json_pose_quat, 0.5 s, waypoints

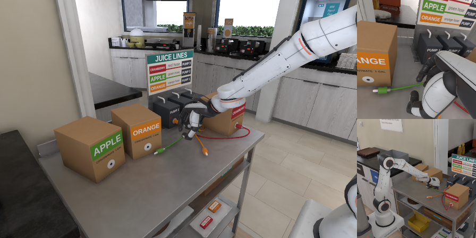R 673 -37 66, 24 34 -91, 88 -48 5, 14, tips 25 41 154, 25 92 156, 8 61 105, -14 57 94, -30 56 84. Base. Camera 172 521 504, 62 -66 -44, -72 -69 2
{"arm": {"position": [0.673, -0.037, 0.066], "rotation": [0.088, -0.837, -0.504, -0.195], "gripper": 0.014, "thumb": [0.025, 0.041, 0.154], "index": [0.025, 0.092, 0.156], "middle": [0.008, 0.061, 0.105], "ring": [-0.014, 0.057, 0.094], "little": [-0.030, 0.056, 0.084]}, "base": [0.000, 0.000, 0.000]}

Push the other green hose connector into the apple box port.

{"arm": {"position": [0.710, -0.033, 0.046], "rotation": [0.114, -0.696, -0.699, -0.117], "gripper": 0.013, "thumb": [0.025, 0.042, 0.154], "ring": [-0.014, 0.057, 0.093]}}
